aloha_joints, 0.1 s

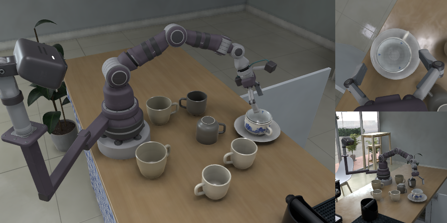R joints -42 58 -15 59 6 40 -148, 387 194 114, 50 0 -87, 0 -100 0, 92. Camera 395 -651 654, -29 76 -58, 94 35 -1
[-0.730, 1.007, -0.268, 1.023, 0.101, 0.699, -2.586, 1.00]

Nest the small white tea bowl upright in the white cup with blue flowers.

[-0.773, 0.856, -0.300, 1.064, 0.107, 0.814, -2.607, 1.00]
